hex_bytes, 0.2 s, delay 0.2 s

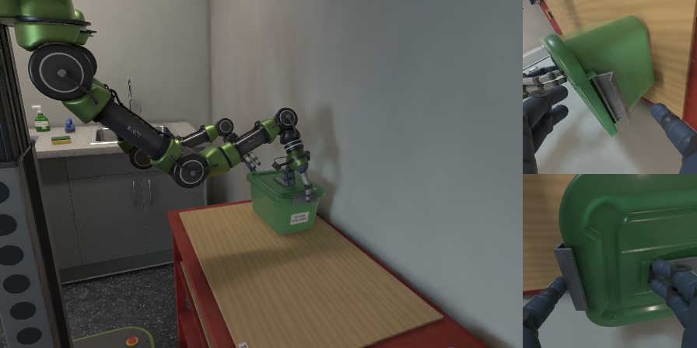R 140 430 1069, 13 97 20, -45 -13 88, 90, tips 0 -54 146, 12 53 146, -12 53 146. L -1 451 1316, 61 45 -65, 16 74 66, 91, tips 0 54 145, 12 -53 146, -12 -54 146. Base. Camera 598, 1 33 94, 100 -3 0

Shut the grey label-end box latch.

8008008008008008004D880080080080080D8028008008008177868F47E98127F8485800800800800800800800800800800800800
